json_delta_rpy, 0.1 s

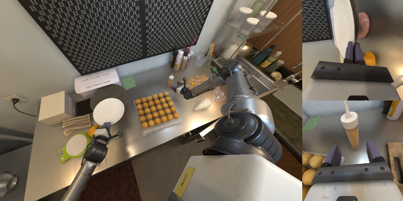R 379 -637 912, 89 -32 -32, -34 -94 0, 70. L 514 -24 1035, 60 -64 -48, -33 34 -88, 5. Base. Head -52 61. Camera 200 -52 1641, 30 -39 -87, -79 -61 0

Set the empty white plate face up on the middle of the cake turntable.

{"left": {"position": {"x": 20.8, "y": -13.1, "z": -1.7}, "rotation": {"roll": -0.1, "pitch": -0.3, "yaw": 1.1}, "grip": 0.00}}
